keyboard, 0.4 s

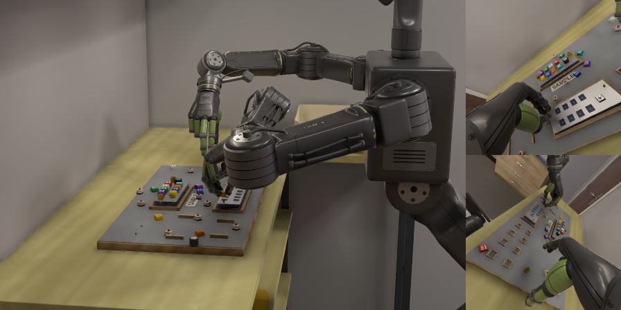R -57 493 1960, 1 100 -1, -14 -1 -99, 96, tips 16 -12 123, 23 106 124, 6 105 125, -10 40 66, -21 39 59. L -23 514 1639, 0 100 0, 100 0 -8, 4, tips 16 -36 124, 24 -54 125, 6 -56 125, -10 -43 56, -22 -41 51. Base. Camera 581, 0 26 97, 100 0 0

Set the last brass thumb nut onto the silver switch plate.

R> f8 s1 q4 x26 thumb 0 17 1 index 0 -17 1 middle 0 -15 0 L> x4
